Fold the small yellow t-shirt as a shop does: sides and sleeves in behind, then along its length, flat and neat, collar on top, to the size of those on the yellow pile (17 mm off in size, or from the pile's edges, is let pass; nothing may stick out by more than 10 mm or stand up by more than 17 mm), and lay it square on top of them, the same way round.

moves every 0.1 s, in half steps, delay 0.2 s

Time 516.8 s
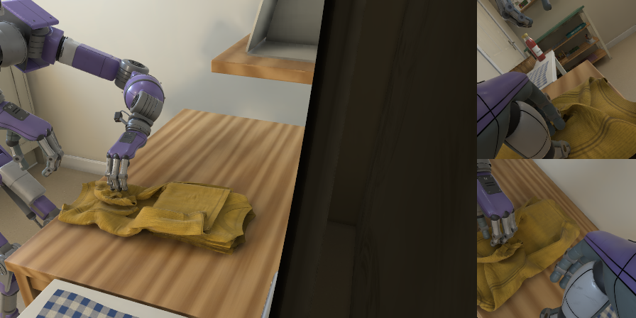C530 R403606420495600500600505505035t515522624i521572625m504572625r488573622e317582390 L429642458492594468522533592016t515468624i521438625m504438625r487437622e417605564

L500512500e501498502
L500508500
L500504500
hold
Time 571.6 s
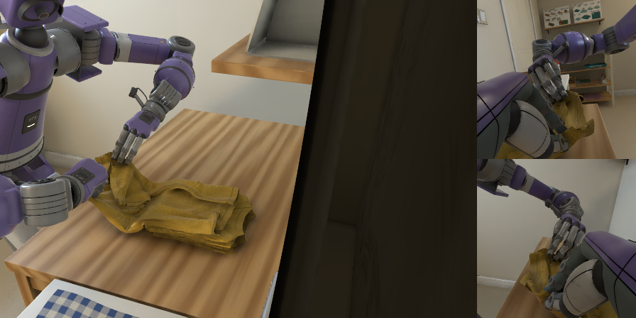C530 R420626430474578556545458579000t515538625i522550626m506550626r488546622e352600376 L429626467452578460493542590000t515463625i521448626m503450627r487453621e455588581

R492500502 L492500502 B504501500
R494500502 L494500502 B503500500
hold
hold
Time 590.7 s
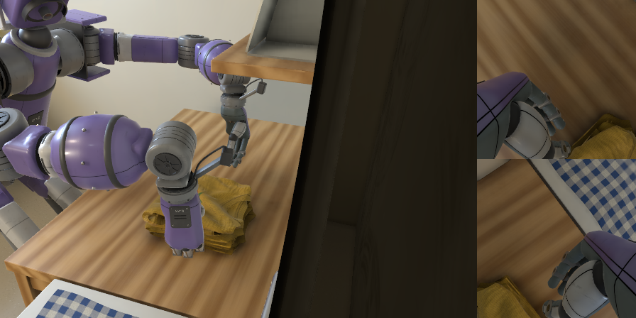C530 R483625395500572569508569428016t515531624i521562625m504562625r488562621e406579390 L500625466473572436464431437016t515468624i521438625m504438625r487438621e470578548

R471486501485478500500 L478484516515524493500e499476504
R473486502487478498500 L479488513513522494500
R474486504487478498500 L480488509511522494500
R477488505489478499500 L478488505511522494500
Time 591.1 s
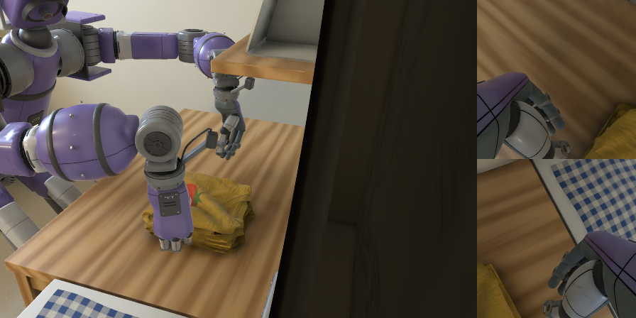C530 R476622394490580560521560423016t515531624i521562625m504562625r488562621e401578385 L495622470467580449450440438016t515468624i521438625m504438625r487438621e470573548

R479490507489478499500 L480488502508522493500
R480490509491478497500 L480490504508524493500
R480488509490476495500 L480488504508526491500
R479486507488474495500 L478488505508528491500
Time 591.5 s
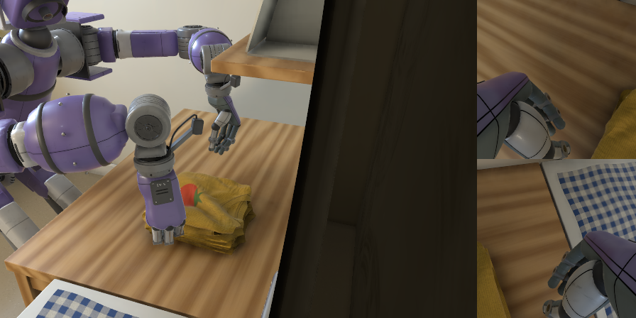C530 R471620395482585550535553423016t515531624i521562625m504562625r488562621e396577382 L490619471463585461437447444016t515468624i521438625m504438625r487438621e470571548

R478488509488474495500 L478488505508528491500
R478488509490472495500 L478488505508528491500
R478488509490470495500e475486487 L476488504507530489500
R476488510492468494500e470488486 L476488504507532489500
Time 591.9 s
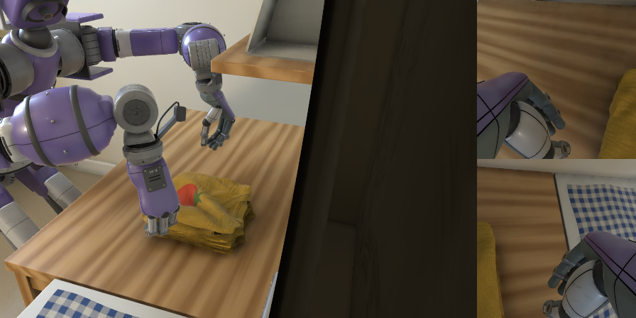C530 R466617397477589538552545427016t515531624i521562625m504562625r488562621e391576380 L486617473462589474423455456016t515468624i521438625m504438625r487438621e470569548

R476488510491468492500 L478488505507532489500
R478488509491468492500 L477488505505532490500
R476488510491468492500 L477488505505534488500
R476488510493470492500 L478488503503534489500e497482509
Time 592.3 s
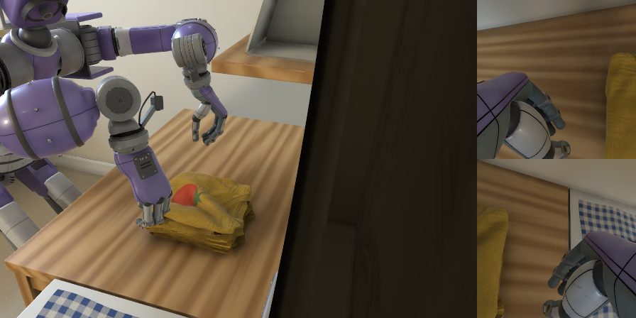C530 R461615398474593525571536440016t515531624i521562625m504562625r488562621e385574377 L481615474466593488410463474016t515468624i521438625m504438625r487438621e470567549

R475488508493468490500 L476488504503534489500e496484514
R477488507494468489500 L477488505501532489500
R478488509495468491500 L477488505501532489500
R478490509495468491500 L478488505501532489500
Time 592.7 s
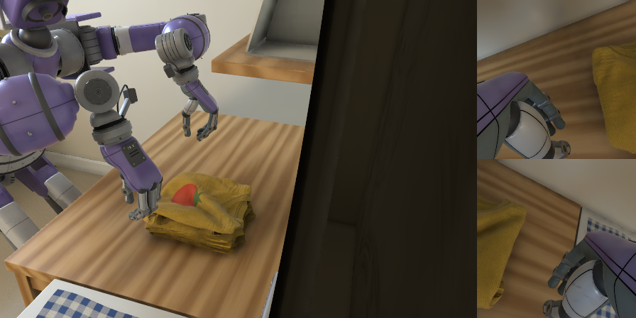C530 R456612400477596514586527457016t515531624i521562625m504562625r488562621e378574374 L476612476472596497404472497016t515468624i521438625m504438625r487438621e469564552

R479490507497470490500 L478490505501532489500
R479490507497470490500 L478490505499532490500
R479490507497472490500 L478490505497530490500
R481490506497474490500 L481490506497526490500
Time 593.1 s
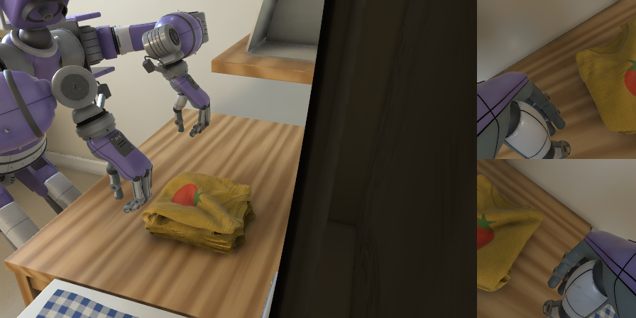C530 R451610401481598505596519478016t515531624i521562625m504562625r488562621e370575372 L471610477481598503404481521016t515468624i521438625m504438625r487438621e468563556

R481492506499474492500 L483492505497526490500
R483492505499474492500 L483492505498526492500
R485492505499476492500 L485494505498524494500
R485494505500480494500 L487494504498522494500e493494519
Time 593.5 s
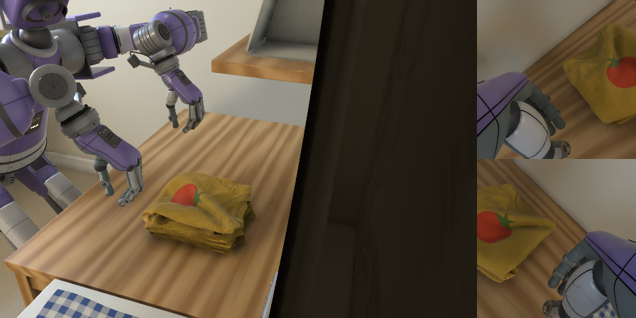C530 R447608402488599501599512497016t515531624i521562625m504562625r488562621e363575371 L467608478488599504409488540016t515468624i521438625m504438625r487438621e467563560

R487494504501482496500 L487494504496520495500
R489494504500484494500 L489494504496516495500
R490496501501486496500 L490496503499514496500
R492498502501488496500 L492496502499512496500
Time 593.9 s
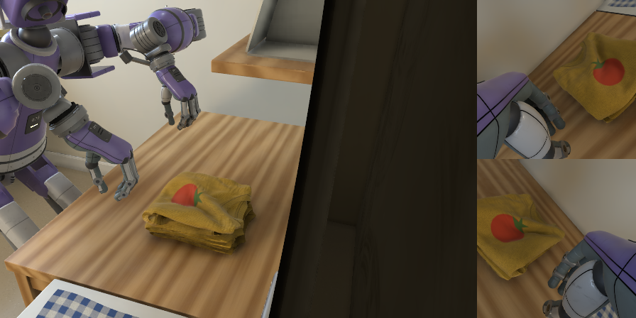C530 R445607403493600499599507511016t515531624i521562625m504562625r488562621e358574371 L465606479494600504416493554016t515468624i521438625m504438625r487438621e465563564

R494498502501490497500 L494498502497510499500
R496498501 L496498501498506501500
R498498501500496500500 L498500501500504500500
L500500500
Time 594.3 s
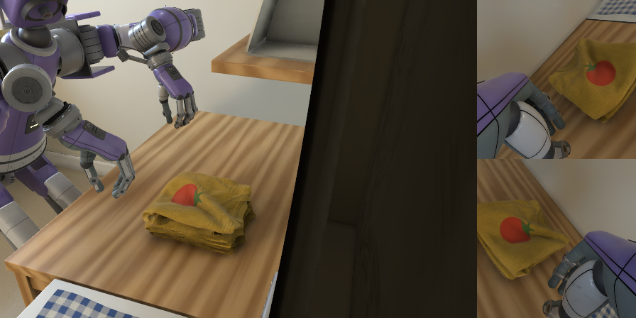C530 R443606403495600499598505518016t515531624i521562625m504562625r488562621e355575371 L463606480495600503420495560016t515468624i521438625m504438625r487438621e465563567

hold
hold
R500502500499498498500 L500500500499502498500
R500504500501496497500 L500502500499506498500
R501504497501492497500 L503506501497510499500
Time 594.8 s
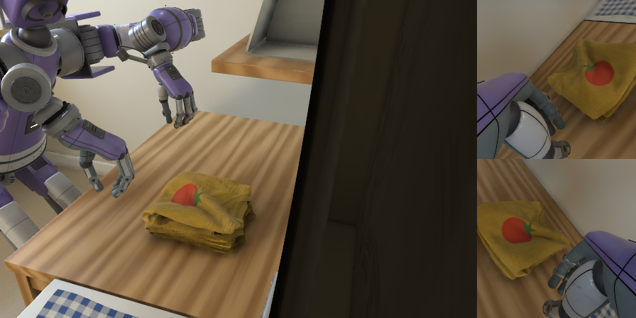C530 R443606403495600499598505520016t515531624i521562625m504562625r488562621e355575371 L464606479496600503421495561016t515468624i521438625m504438625r487438621e465563567

R505506496501486496500 L504508501497512497500
R505510496501482496500 L504510501497516497500
R504512494503480495500 L504512501497520497500
R506514494502476493500 L506514500494524496500
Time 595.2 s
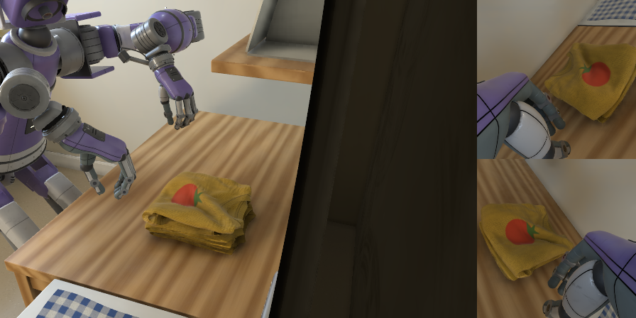C530 R444607403498600499596502529016t515531624i521562625m504562625r488562621e354575371 L464607480498600502427498568016t515468624i521438625m504438625r487438621e464566570

R509516495502474493500 L508516499492526494500
R509518495504470492500 L509518501492530494500
R511520494506468492500 L511520501492532496500
R510522493506468492500 L510520499492532496500
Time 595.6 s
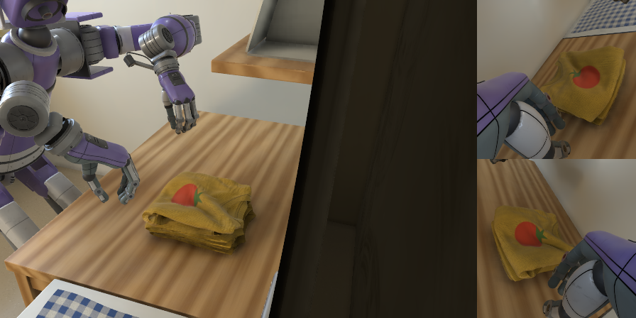C530 R446611402503600502588497547016t515531624i521562625m504562625r488562621e354577371 L466611479502600497442504581016t515468624i521438625m504438625r487438621e461570576

R510522493506468492500e513508500 L510522499492532496500
R513522494506466492500e519510500 L510524499491534497500
R513524494506464494500e528514502 L512524498491534497500e488510521
R513526494506464494500 L512524498491534497500
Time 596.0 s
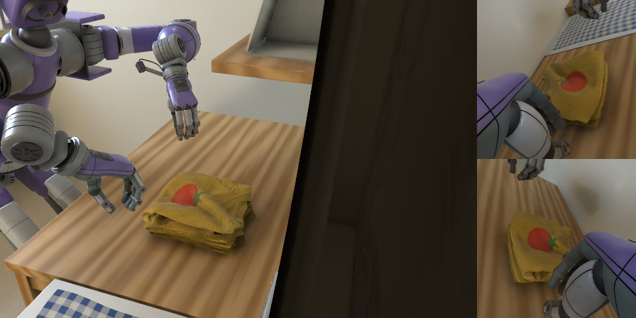C530 R449615401508599508573489567016t515531624i521562625m504562625r488562621e357580371 L468616479503599490464510593016t515468624i521438625m504438625r487438621e458574581

R515524493506466494500 L514524498489534497500
R513524496506468494500 L512526498489534499500
R513524496507468496500 L512524498491532499500
R513526496507470496500 L511524496491528499500
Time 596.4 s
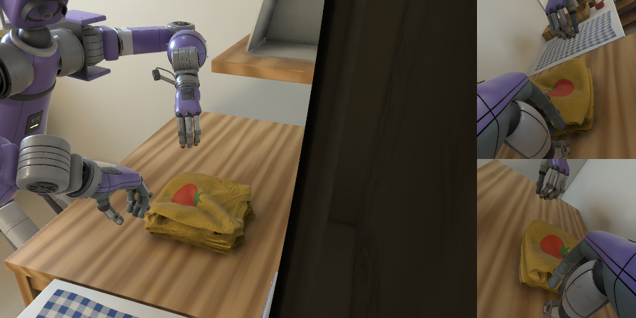C530 R452621400510598515553482583016t515531624i521562625m504562625r488562621e364584372 L471621478501598482489518598016t515468624i521438625m504438625r487438621e456577584

R513526496507472496500 L511524494492528501500
R511524496506476498500 L511524494494526500500
R510524499506478498500 L509524495494522500500
R508522499504482499500 L507522496494518500500
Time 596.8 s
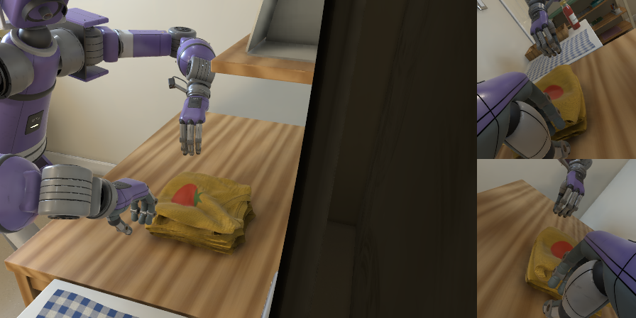C530 R454626399508597523534476591016t515531624i521562625m504562625r488562621e373588374 L473626477497597476509524597016t515468624i521438625m504438625r487438621e457582582

R508522499504486499500 L505522496496516499500
R506520500502490499500 L505522496497510499500
R503520503502494499500 L503520495498506501500
R502520508500496500500 L499518492
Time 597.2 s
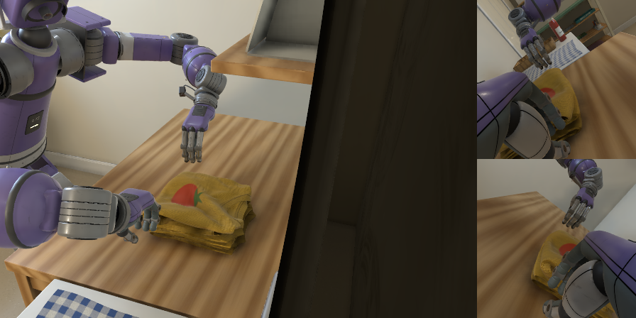C530 R456631399507596527523472593016t515531624i521562625m504562625r488562621e380591377 L474631476494596473520527594016t515468624i521438625m504438625r487438621e458586579

R503520510e503502501 L498520492e506502492
R504520511 L497520490
R502520512 L496520489
R502516512 L499516490
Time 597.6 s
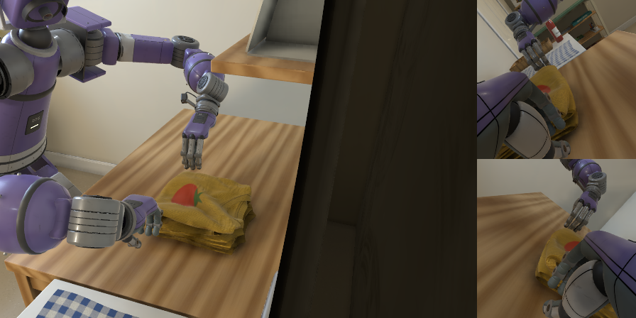C530 R457635401506596527521472594016t515531624i521562625m504562625r488562621e381593377 L474635474494596473521528594016t515468624i521438625m504438625r487438621e459587577

R503510510 L498510494
L499504498
L500502500
hold
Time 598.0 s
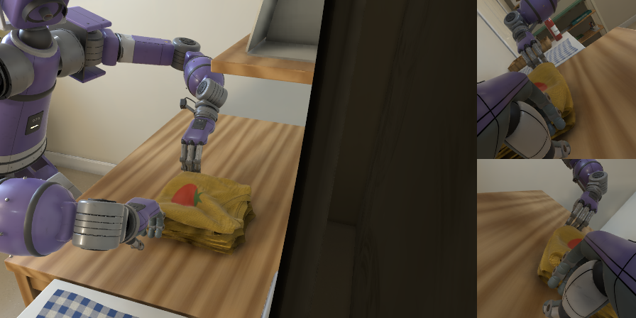C530 R457638403506596527521472594016t515531624i521562625m504562625r488562621e381594378 L474638473494596473521528594016t515468624i521438625m504438625r487438621e460588576

hold
R500502500 L499500498
R501502502 L499500496
R502500506 L498500492
R501500508 L499500490
R501500510 L498500488
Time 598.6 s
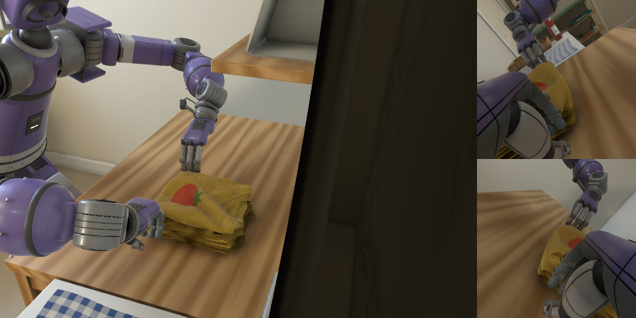C530 R457638403506596527522472594016t515531624i521562625m504562625r488562621e381594378 L474638472494596473521528594016t515468624i521438625m504438625r487438621e460589576

R504500511 L496500489
R504500513 L496500487
R502500512 L498500486
R502500512 L498500486
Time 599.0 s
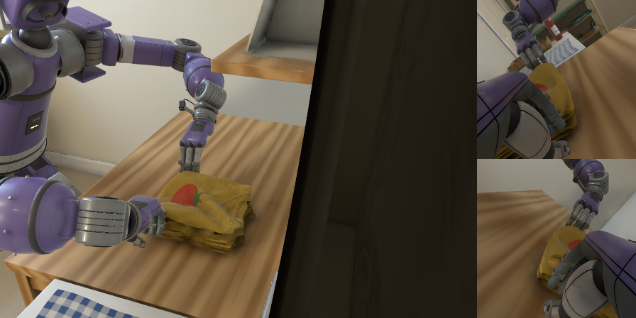C530 R458638406506596527521472594016t515531624i521562625m504562625r488562621e381594378 L473638470494596473521528594015t515468624i521438625m504438625r487438621e461589573

R504502511 L496502487
R503502510 L496502489
R502500508 L497500490
R502500506 L498500492
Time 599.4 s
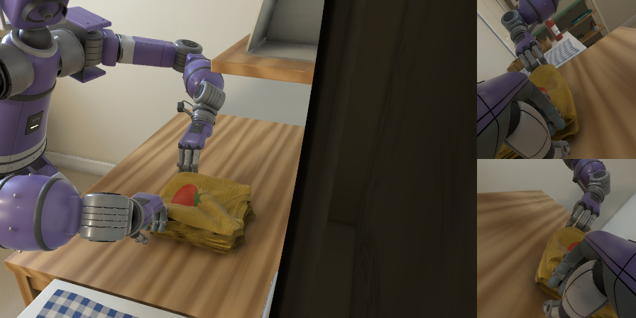C530 R458638408506596527521472594016t515531624i521562625m504562625r488562621e381595378 L472638466494596473521528594015t515468624i521438625m504438625r487438621e462589571

R501500504 L498500494
hold
hold
hold
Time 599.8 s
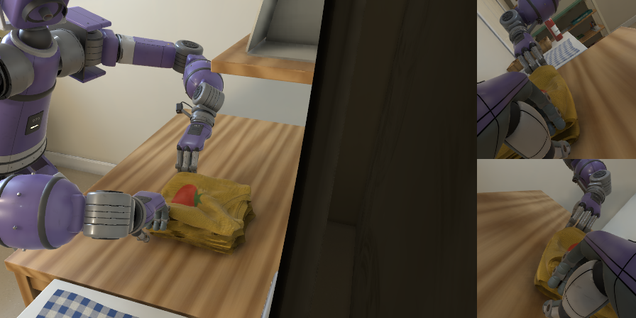C530 R458638409506596527521472594016t515531624i521562625m504562625r488562621e382595378 L472638465494596473521528594015t515468624i521438625m504438625r487438621e462589570

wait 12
R499498496 L501498504
R498496492 L502496508502500499500
R496492489498500501500 L504492511
R496488487496500501500 L503490516504500499500
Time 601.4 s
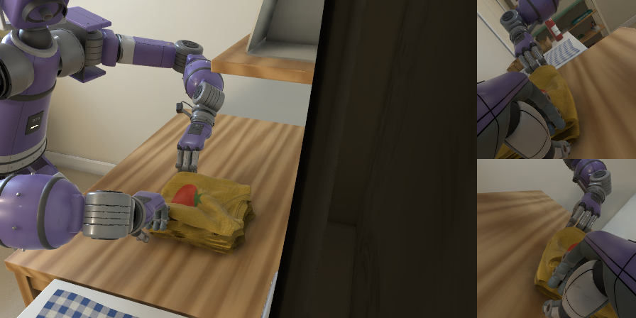C530 R458638409506596527521472594016t515531624i521562625m504562625r488562621e381595378 L472637466494596473521527594015t515468624i521438625m504438625r487438621e462589571

R498486486 L502486514
R499486490496500501500 L503484510504500499500
R499482496496500501500 L501482504504500501500
R499478503494500502500 L498478501506502500500
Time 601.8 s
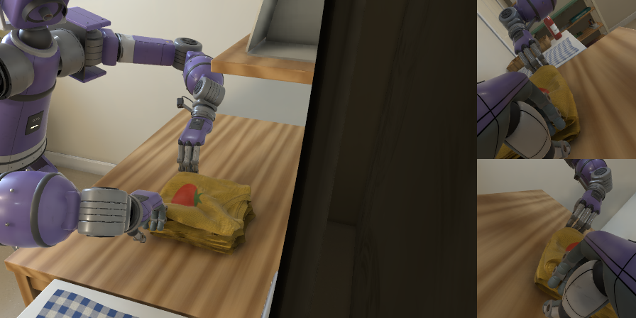C530 R458635406505597524522475594016t515531624i521562625m504562625r488562621e381593378 L473635469495597476521525594015t515468624i521438625m504438625r487438621e462587573

R499472504495500504500e503478497 L497472497507502502500e508476491
R499468504496498506500 L496468495507500502500
R500470506494498506500 L498470494507500502500
R501470510494500506500 L498470492509502503500
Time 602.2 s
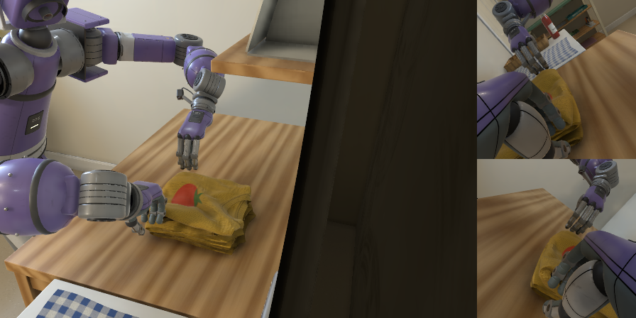C530 R457629406503598521522479595016t515531624i521562625m504562625r488562621e382589377 L472629469493598480522521595015t515468624i521438625m504438625r487438621e463582571

R501476510494500506500 L498476492509502503500
R499484511496498506500 L495482491508500504500
R501490516496498506500 L495490485508500504500
R505494523496500508500 L493496479506500504500
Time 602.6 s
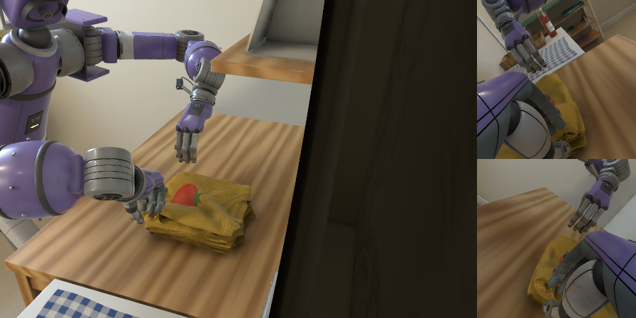C530 R457624408498599516522485596016t515531624i521562625m504562625r488562621e384586377 L471624467491599487522515596015t515468624i521438625m504438625r487438621e465579567

R508496531496500508500 L491498471506500504500
R507498534496500506500 L490498468505502503500
R505498528497500505500 L491498471505502503500
R504498520 L493498479
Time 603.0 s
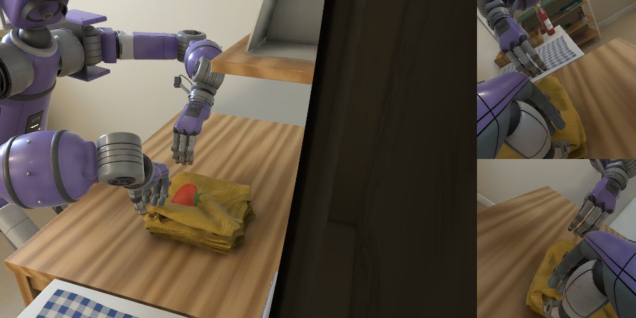C530 R458623414493599513523489597016t515531624i521562625m504562625r488562621e387585379 L470623462488599491522511597015t515468624i521438625m504438625r487438621e468578560

R502500512 L496498489
hold
L500500500
hold
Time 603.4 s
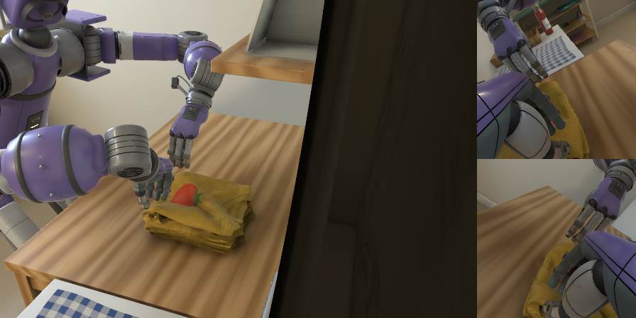C530 R458623417492599513523490597016t515531624i521562625m504562625r488562621e388586379 L469623459487599492522510597015t515468624i521438625m504438625r487438621e468578557

hold
R500504500 L500504500
R500508500 L500508500e500498500
R500512500 L500514500e500498500
R500518500 L500518500
R500522500 L500522500
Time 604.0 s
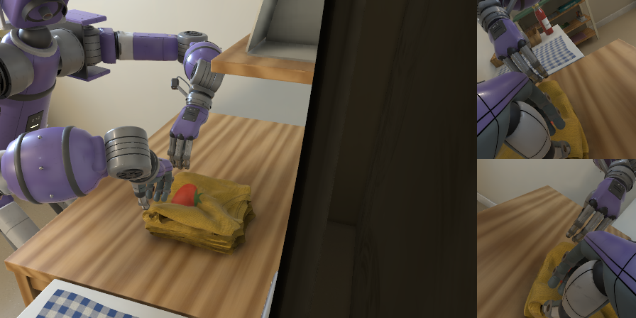C530 R458624417492599513523489597016t515531624i521562625m504562625r488562621e388586379 L469624459487599492522510597015t515468624i521438625m504438625r487438621e468578557

R500524500 L500524500
R500524500502500499500e500504500 L500524500498500501500
R500524500 L500522500
R500520500 L501520502
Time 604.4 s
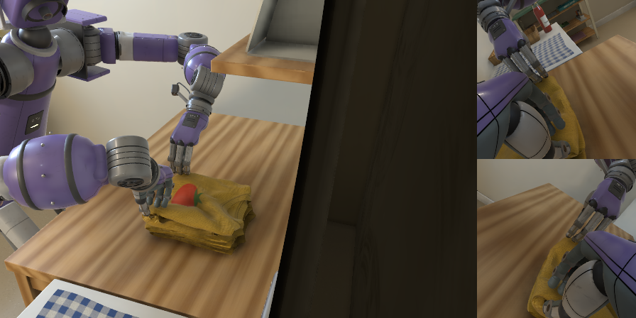C530 R458629417492599513523489597016t515531624i521562625m504562625r488562621e388588379 L469629459487599492523511597015t515468624i521438625m504438625r487438621e468581557

R500518500502500499500 L501518502498500501500
R500512500 L500514500
R500510500502500499500 L500510500498500501500
R499510498502500499500 L500510500496500501500
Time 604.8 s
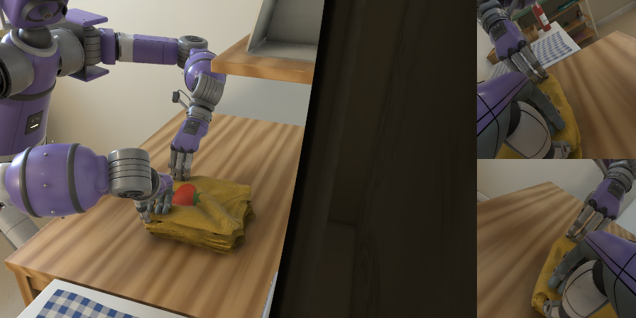C530 R458633417492599514523488597016t515531624i521562625m504562625r488562621e388589380 L469633459486599491522512597015t515468624i521438625m504438625r487438621e468583558

R499510498504500499500 L501508502
L501508502498500501500
R500504500 L500506500498500501500r501500501
R500504500
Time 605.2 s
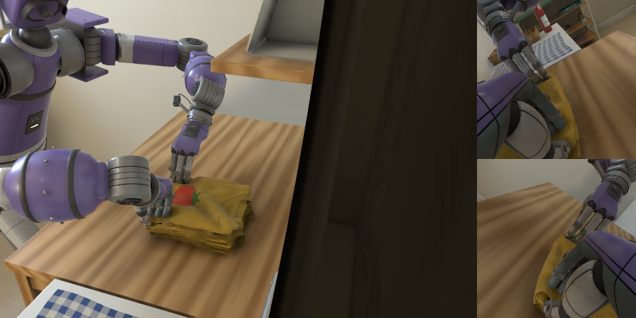C530 R458635417493598516523485596016t515531624i521562625m504561625r488562621e387591380 L469634459486598489522514596015t515468624i521438625m504438625r487438621e467585559

Rm500501501 Lm499501500
hold
Ri500499501
hold
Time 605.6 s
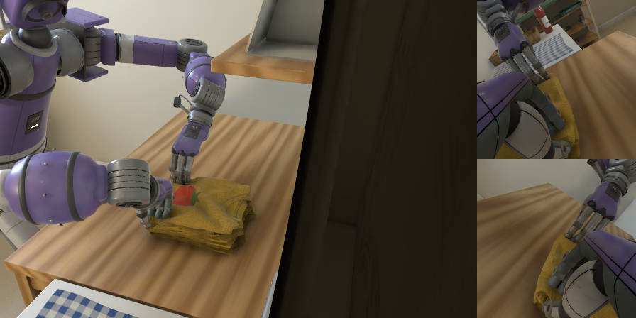C530 R458635417493598517522485596016t515531624i521562625m504562625r488562621e387591380 L469635459486598488522515596015t515468624i521438625m504438625r488438622e467585559

hold
R500504500 L500504500r499499500
R500506500 L500506500i500501501m501500501
R500506500 L500508500m501499501
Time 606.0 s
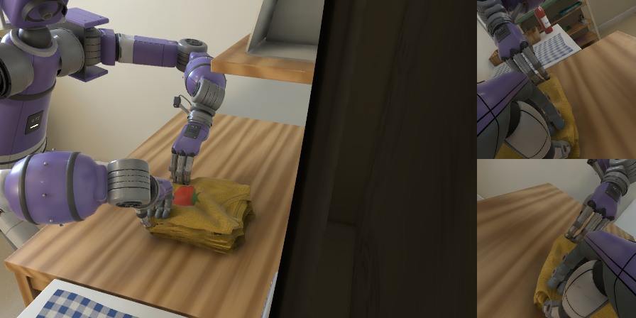C530 R458635417493598517522485596015t515531624i521561626m504562625r488562621e387591380 L469635459486598488522515596015t515468624i521438625m503439625r488438622e467585559

R500508500 L500508500
R500508500501500502500
Rr499500501
R500506500i500501499
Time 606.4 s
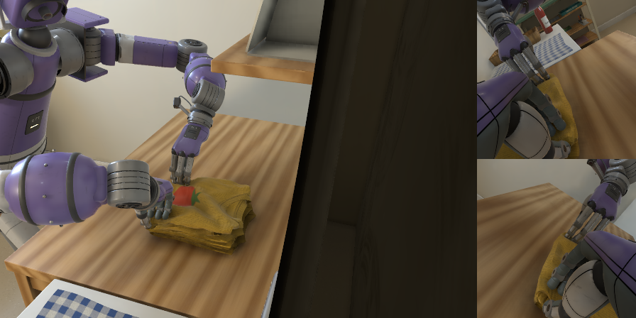C530 R458636417493598517523485596015t515531624i521561626m504561625r488562621e387591380 L469635459486598488522515596015t515468624i521439626m504439625r487438622e467585559

Rm500502500
Li499499499
Rm500502501r500501500
Rt500503499m500500501r501496500
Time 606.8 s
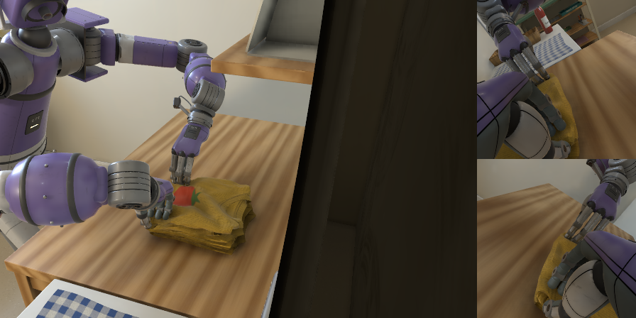C530 R458636417493598517523485596016t515531624i521562625m504561624r487562622e387591380 L469635459486598488522515596015t515468624i521439626m504439625r487438622e467585559

Rt501507498i500498499m500499500
Rt501511497i500495499m500498499
Li501500500m500498500
Lr501500500
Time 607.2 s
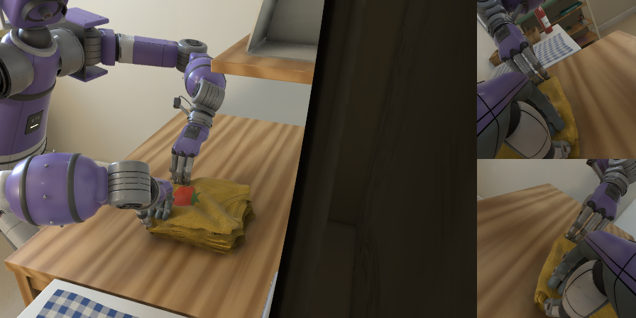C530 R458636417493598517522485596009t516537623i521560624m504560624r488559622e387591380 L469635459486598488522515596015t515468624i520438625m504439625r487438622e467585559

R499502498t500501500r500498499 L499502498
R499496498t500498501i499500500m500499501 L499498498i500499500
R499488498t500496501i500501500 L500488500t500496499i500501500m499500500r500505500
R499478498500500500500t499496502i500502501m500500501r500498500 L500480500t500492498i500503499m500502500
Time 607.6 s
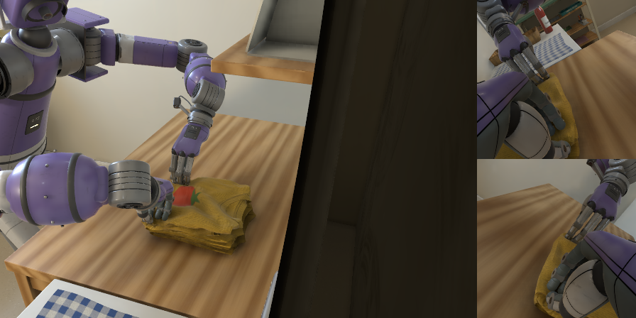C530 R458635417493598517522485596003t516541622i521558624m504559624r488558622e387591380 L469635459486598488522515596015t515468624i521438625m504438625r488438622e467585559

R500472500t499492502i500504501m500502501r500501500 L500474500t501491498i500505499
R502472499i500503501m500503501r500505500 L500472500i500503499
R502474499 L500472500t500498500r500501500e503480501
R500476500r500504500 L499476498t499508502i500496501m500499500r500495500
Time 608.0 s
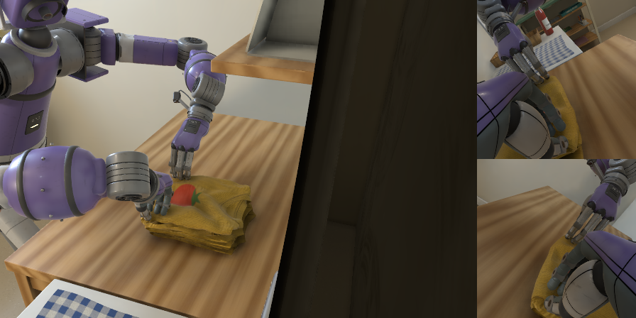C530 R458630417493598517522485596012t515534624i521561625m504561625r488558621e387589379 L469630459486598488522515596004t516460622i521442624m504440625r488442622e468583559

R504482499 L504482499
R514486498 L511486496
R524490496e524488509 L523490495
R531490492e531486513 L533492492
